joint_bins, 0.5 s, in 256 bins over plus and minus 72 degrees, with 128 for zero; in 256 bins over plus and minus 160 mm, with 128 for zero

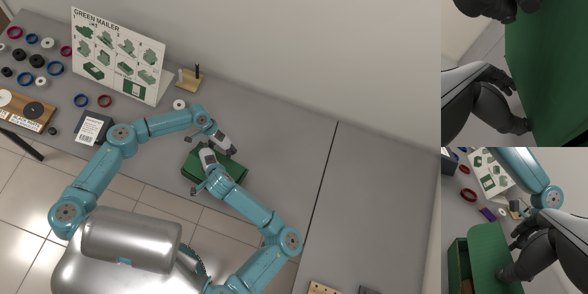R joints 72 24 -64 120 43 -78 42, 469 19 184, 13 12 -98, 73 66 17, 60, tips 16 9 124, 21 84 126, 4 85 125. L joints 83 12 -82 54 105 -61 -56, 580 8 65, 0 0 -100, -4 100 0, 60, tips 15 -9 125, 21 -84 125, 4 -84 125. Torso joints 273. Base. Camera 109 -167 1381, 34 13 -93, 48 -88 5

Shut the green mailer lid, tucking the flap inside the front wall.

116 135 124 134 107 143 132 125 128 128 128 128 128 128 128 128 128 128 128 128 128 128 128 128 159 128 128 128 128 128 128 128 128 128 128 128 128 128
